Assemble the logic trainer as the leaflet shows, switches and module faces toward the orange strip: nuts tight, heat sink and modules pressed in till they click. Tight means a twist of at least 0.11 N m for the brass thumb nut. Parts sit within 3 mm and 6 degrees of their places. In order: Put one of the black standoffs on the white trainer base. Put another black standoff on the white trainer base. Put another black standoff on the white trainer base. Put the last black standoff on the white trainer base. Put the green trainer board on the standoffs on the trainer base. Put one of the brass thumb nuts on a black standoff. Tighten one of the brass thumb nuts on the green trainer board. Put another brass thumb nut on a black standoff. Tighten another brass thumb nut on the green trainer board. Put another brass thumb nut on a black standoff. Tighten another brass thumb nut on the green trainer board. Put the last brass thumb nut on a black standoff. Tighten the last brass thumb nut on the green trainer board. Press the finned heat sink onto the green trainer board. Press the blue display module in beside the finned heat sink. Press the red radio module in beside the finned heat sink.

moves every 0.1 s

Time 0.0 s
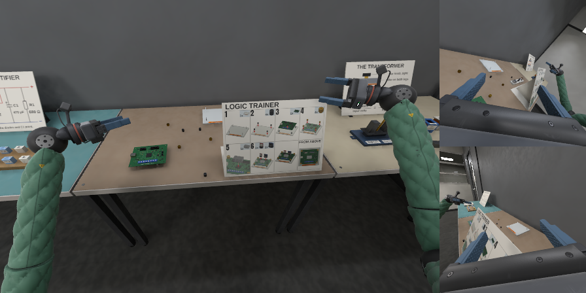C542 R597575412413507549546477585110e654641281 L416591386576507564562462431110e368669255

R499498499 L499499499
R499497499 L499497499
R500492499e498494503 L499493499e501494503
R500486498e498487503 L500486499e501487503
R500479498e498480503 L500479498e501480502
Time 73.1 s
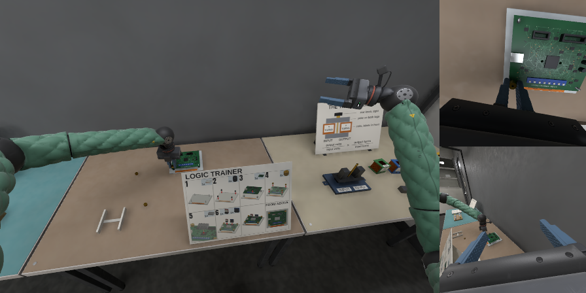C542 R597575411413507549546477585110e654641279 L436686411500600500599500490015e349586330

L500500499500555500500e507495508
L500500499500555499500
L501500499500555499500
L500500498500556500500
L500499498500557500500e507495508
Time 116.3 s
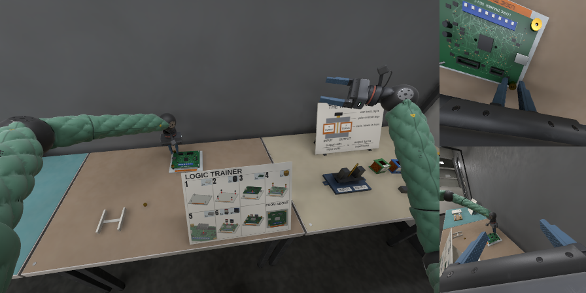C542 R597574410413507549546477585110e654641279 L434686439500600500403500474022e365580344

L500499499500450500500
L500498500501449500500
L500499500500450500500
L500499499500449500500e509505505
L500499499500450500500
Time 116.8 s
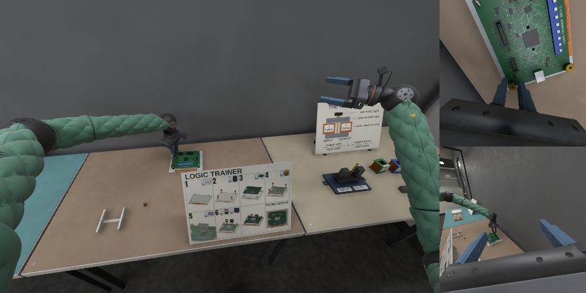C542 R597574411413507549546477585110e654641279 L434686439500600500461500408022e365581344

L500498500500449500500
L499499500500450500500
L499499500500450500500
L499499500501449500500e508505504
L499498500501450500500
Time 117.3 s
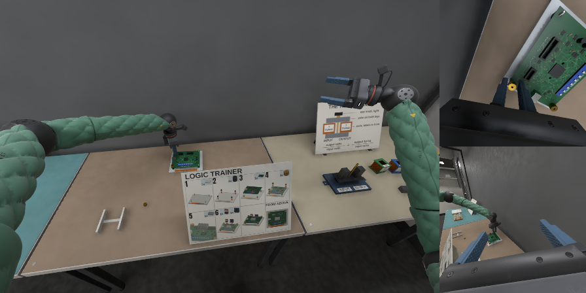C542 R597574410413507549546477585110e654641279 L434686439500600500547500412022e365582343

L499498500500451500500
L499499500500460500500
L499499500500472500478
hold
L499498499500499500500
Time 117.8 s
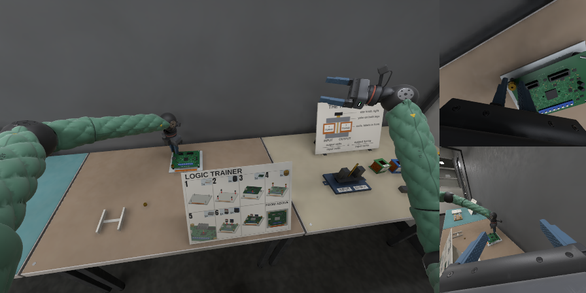C542 R597574411413507549546477585110e654641279 L434686440500600500585500447022e365583343

L499498498500518500500
L499498498500534500500
L500499498500544500500e508502504
L500499498500549500500
L500499498500551500500
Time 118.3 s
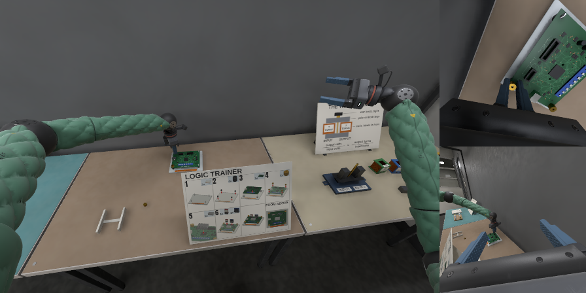C542 R597574411413507549546477585110e654641279 L434686440500600500533500406015e365582344

L499499498500551499500e507502504
L499499498500550499500
L499499498500550500500
L499499498500550500500
L498499498500551500500
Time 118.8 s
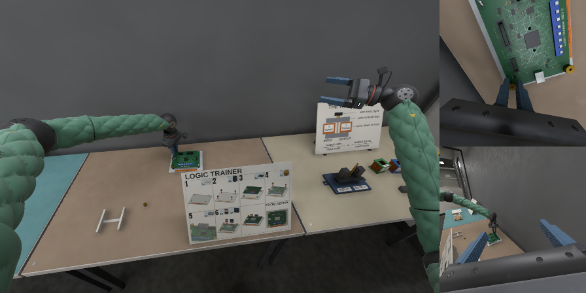C542 R597574411413507549546477585110e654641279 L434686439500600500447500415015e365581344

L498499498500551500500e507500504
L498499498500551500500
L498499499500550500500
L498499499500549500500
L498499499500540500500
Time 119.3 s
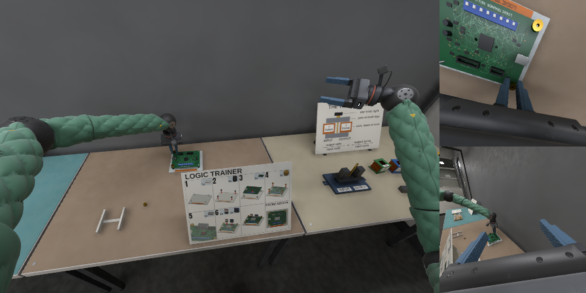C542 R597574411413507549546477585110e654641279 L433686439500600500401500486015e365580344

L498499499500528500510
L499499499500514500507
L499499499500501500500
L500498499500482500500
L500498499501466500500e508503505
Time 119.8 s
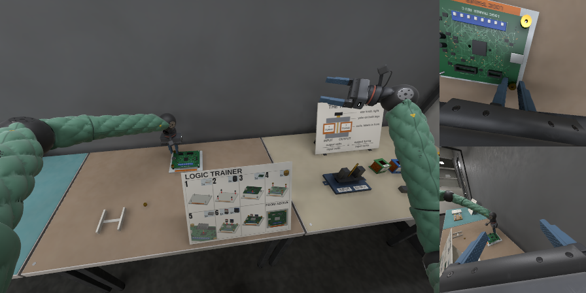C542 R597574411413507549546477585110e654641279 L433686439500600500401500488022e365580344

L500498499501455500500
L500498499500452499500
L500499499500450499500
L500499500500449500500
L500499500500449500500e509505504
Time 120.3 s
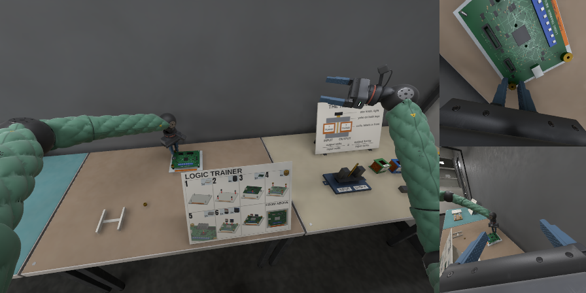C542 R597574411413507549546477585110e655641279 L434686439500600500444500417022e364581343

L500499500500449500500
L500499500500449500500
L500499500500449500500
L499499500500449500500
L499498500500449500500e508505504
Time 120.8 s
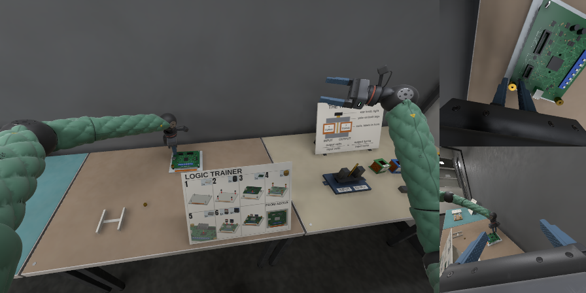C542 R597574411413507549546477585110e654641279 L434686439500600500531500405022e365582344

L499498500500450500500
L499498500501451500500
L498499500501459500500
L498499499500471500478
L499499499500486500500
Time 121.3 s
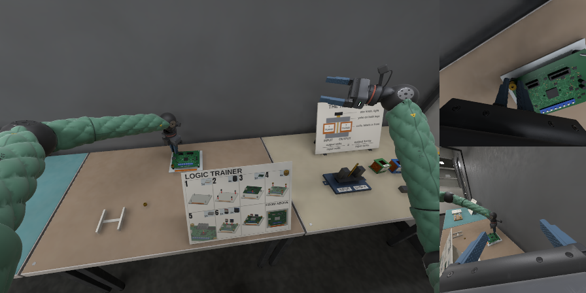C542 R597574410413507549546477585110e654641279 L434686440500600500584500446015e365583343

L499499499500497500500
hold
hold
hold
hold
L500499499500517500500
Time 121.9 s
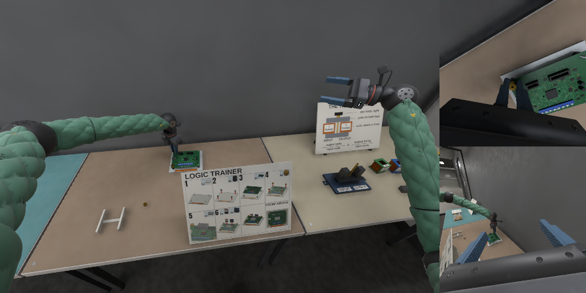C542 R597574411413507549546477585110e654641279 L434686440500600500584500445015e365583343

L500499498500535500500e509502505
L500499498500545500500
L500499498500549500500
L500499498500551500500
L499499498500551500500e508500505
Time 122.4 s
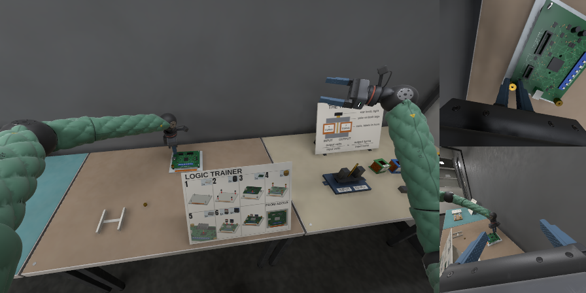C542 R597575411413507549546477585110e654641279 L434686439500600500517500401015e365582344

L499499498500551499500
L499499498500552500500
L499499498500551500500
L498499498500550500500
L498499498500551500500
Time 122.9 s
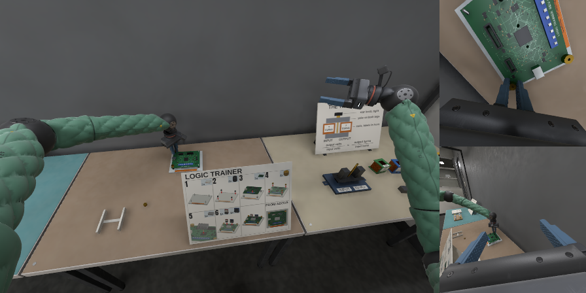C542 R597575411413507549546477585110e654641279 L434686439500600500432500426015e365581344

L498499498500550500500
L498499498500551500500e507500504
L498499498500550500500
L498499499500539500500
L498498499500527500510
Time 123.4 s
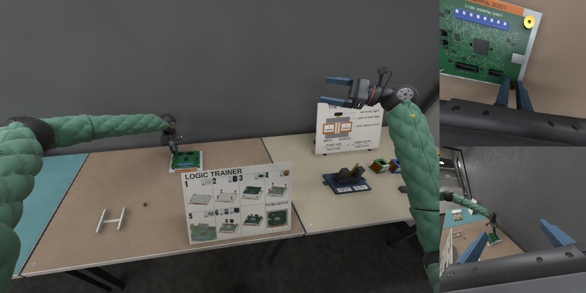C542 R597575411413507549546477585110e654641279 L433686439500600500400500497015e365580344

L499498499500514500507
L499498499500501500500
L500499499500483500500
L500499499500466500500
L500499499500455500500
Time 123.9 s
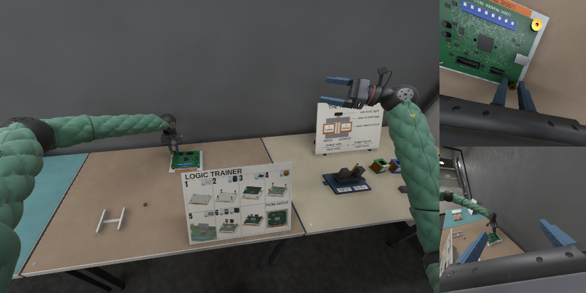C542 R597575411413507549546477585110e654641279 L434686439500600500404500473022e365580344

L500498499500451500500e508505504
L500499499500450499500
L501498500500449499500
L500499500500449500500
L500499500500450500500e510504506
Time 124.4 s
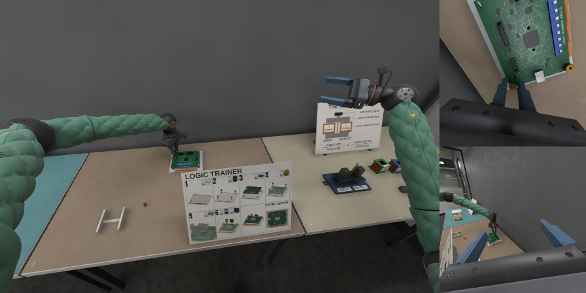C542 R597574411413507549546477585110e654641279 L434686439500600500461500408022e365581344

L499499500500450500500
L499498501500449500500
L499499500500450500500
L499499499500450500500
L499498500500449500500
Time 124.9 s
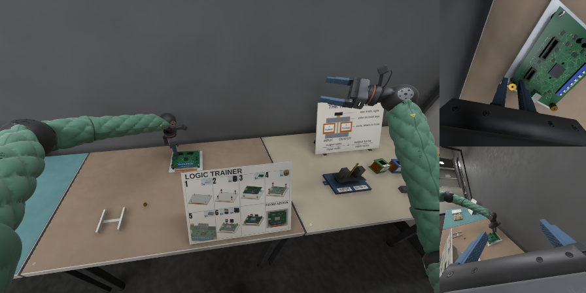C542 R597574410413507549546477585110e654641279 L434686439500600500547500412022e365582344

L499498500500451500500
L499498500500460500500
L498499499500472500478
hold
L499499499501499500500
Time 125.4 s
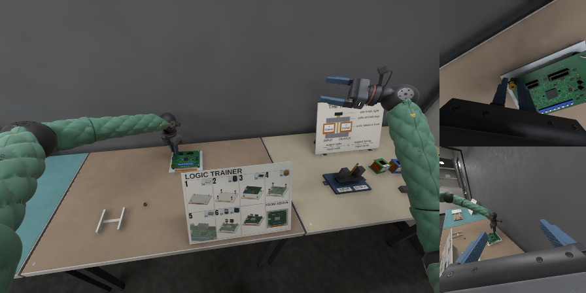C542 R597574411413507549546477585110e654641279 L434686440500600500585500447015e365583343

L500499499501518500500e509500506
L500499498500534500500
L500499498500545500500
L500499498500549500500
L500499498500551500500
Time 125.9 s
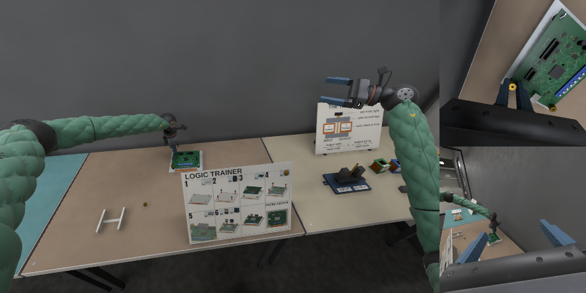C542 R597574411413507549546477585110e654641279 L434686440500600500534500406015e365582344

L500499498500551500500
L500499497500551500500
L499498497500551500500e507500504
L499498497500551500500
L499498498500551500500
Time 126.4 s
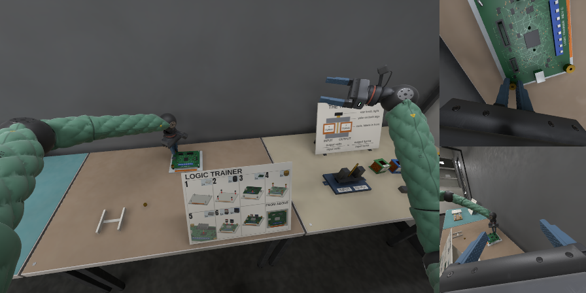C542 R597575410413507549546477585110e654641278 L434686439500600500446500416015e365581344

L499499498500550500500
L498498498500550500500
L498498498500551500500e508501505
L498498499500549500500
L498498499500540500500
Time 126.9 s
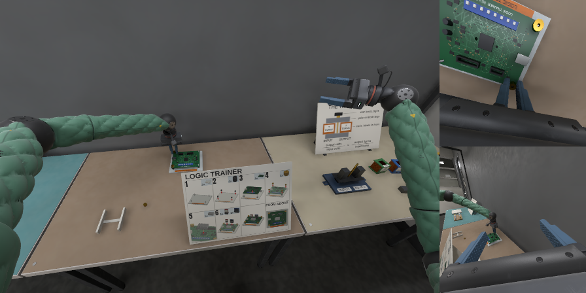C542 R597575410413507549546477585110e654641279 L433686439500600500401500486015e365580344

L499498499500529500510
L499498499500514500507
L499498499500501500500
L499499499500482500500
L500499499500466500500
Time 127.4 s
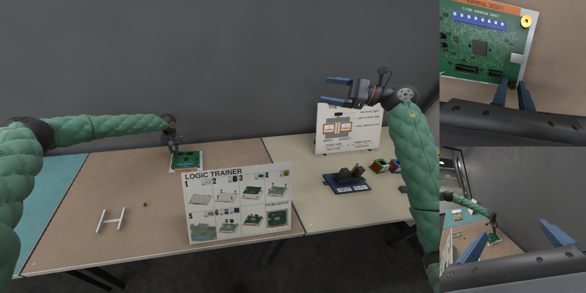C542 R597575411413507549546477585110e654641279 L433686439500600500401500488022e365580344

L500499499500455500500
L500499499501452500500e508504505
L500499499501450500500
L501498500500448500500
L500498500500448499500
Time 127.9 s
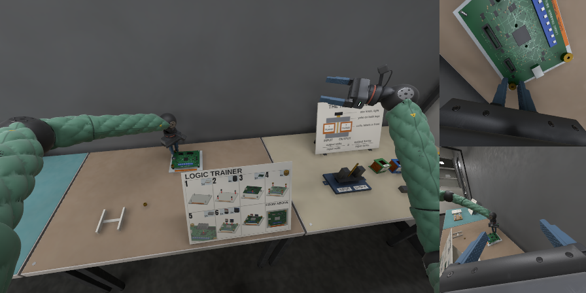C542 R597574411413507549546477585110e654641279 L434686439500600500445500417022e365580344

L500499500500449499500
L499499500500449500500
L500499500500450500500e510505505
L499499500500449500500
L499498500500450500500
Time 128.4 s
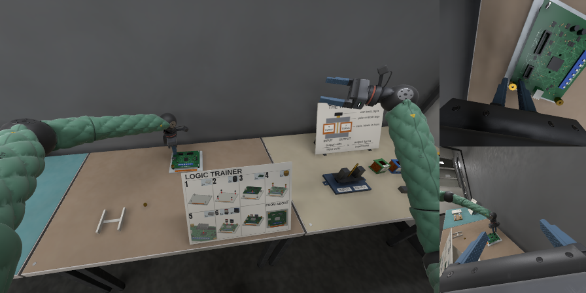C542 R597575410413507549546477585110e654641279 L434686439500600500532500405022e365582344

L499499500500450500500
L499498500500451500500
L498499500500461500500
L498499499500473500478e509503506
L499499499501487500500
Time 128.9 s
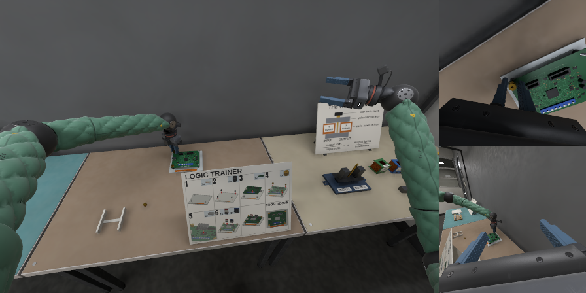C542 R597574411413507549546477585110e654641279 L434686440500600500584500446022e365583343

hold
hold
L499498499500501500500
hold
hold
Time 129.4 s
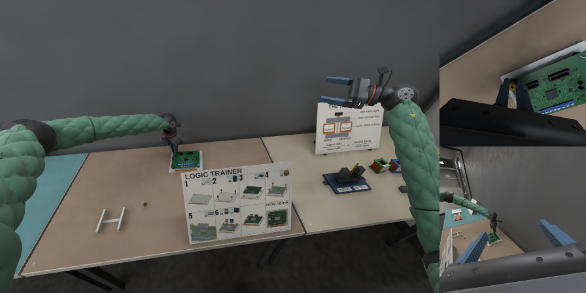C542 R597574410413507549546477585110e654641279 L434686440500600500584500446015e365582343

L500498499500517500500
L500498498500535500500
L500498498500546500500
L500498498500548500500
L500498498500549500500
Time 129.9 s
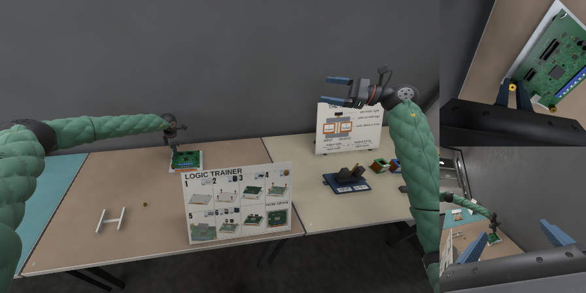C542 R597574410413507549546477585110e654641279 L434686439500600500534500406015e365582343

L499498498500551500500
L499498497500552500500e508500505
L498498498500550500500
L498498498500551500500
L498498498500550500500
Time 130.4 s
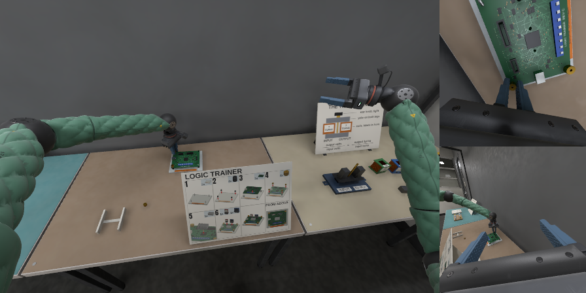C542 R597574410413507549546477585110e654641279 L434686439500600500447500415015e365581344

L498498498500551500500
L498498498500550500500
L498498498500551500500
L498498498500549500500e508501505
L498498499500540500500
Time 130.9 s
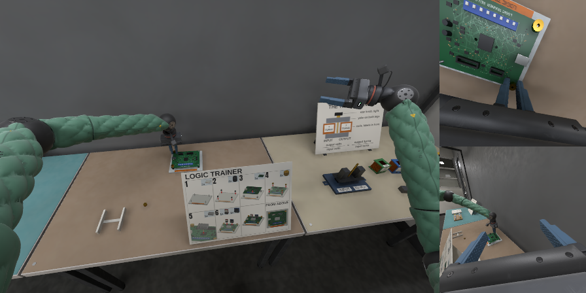C542 R597574410413507549546477585110e654641279 L433686438500600500401500486015e364580343

L499498499500528500510
L499498499500514500507
L499498499500501500500
L500498499500482500500
L500498499500466500500
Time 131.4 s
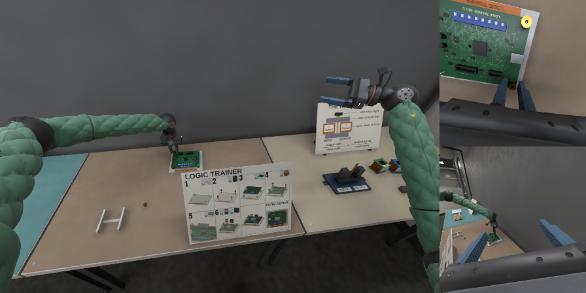C542 R597574410413507549546477585110e654641279 L433686439500600500401500488022e364580344

L500499499500455500500
L500499499501451500500e509504506
L501499499501449500500
L501498500500449500500
L500499500500449500500
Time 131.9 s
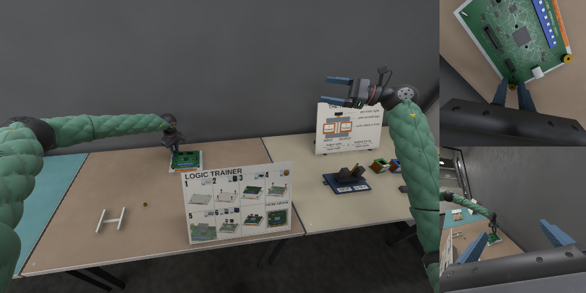C542 R597574411413507549546477585110e654641279 L434686439500600500445500416022e365580344

L499499500500449500500
L499499500500450499500
L499499500500449499500
L499499500500450500500e509506504
L500498500500449500500
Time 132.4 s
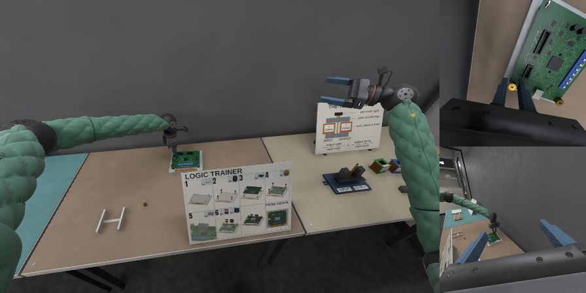C542 R597574410413507549546477585110e654641279 L434686439500600500531500405022e365582343

L499497500500450500500
L499499500500452500500
L498499500500460500500e508504504
L499499499500472500478
L498498499500486500500
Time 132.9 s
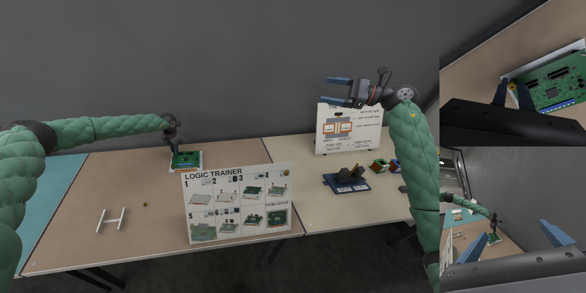C542 R597574411413507549546477585110e654641279 L434686440500600500584500446022e365582343

L499498499500499500500
L499499499501517500500
L500499498501533500500
L500499498500543500500
L500499498500548500500
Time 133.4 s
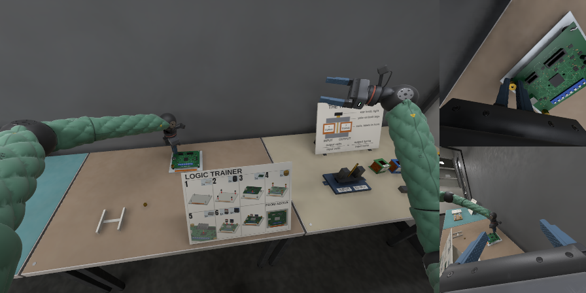C542 R597574411413507549546477585110e654641279 L434686440500600500552500415015e365582343

L500499498500549500500
L500498498500549500500e509500506
L499498498500549500500
L499498498500549500500
L498499497500549500500
